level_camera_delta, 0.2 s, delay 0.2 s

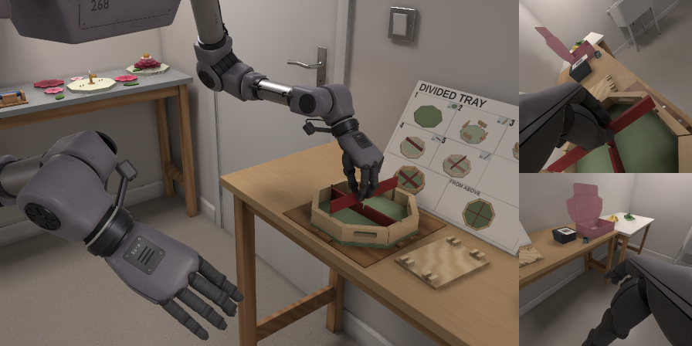R -89 430 535, 28 86 42, 83 1 -56, 96, tips 15 -12 123, 26 105 124, 5 106 125, -16 106 122, -40 102 103. L 220 528 984, 4 100 -4, -58 6 82, 1, tips 15 -40 124, 21 -56 125, 5 -56 125, -12 -43 56, -28 -40 51. Base. Camera 610, -1 43 90, 100 1 0

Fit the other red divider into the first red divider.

R501500499500500500500t500500500i500500500r500500500 L499501502500500500499t502482494i499510496m500507497r500500500l500500500 B500500500
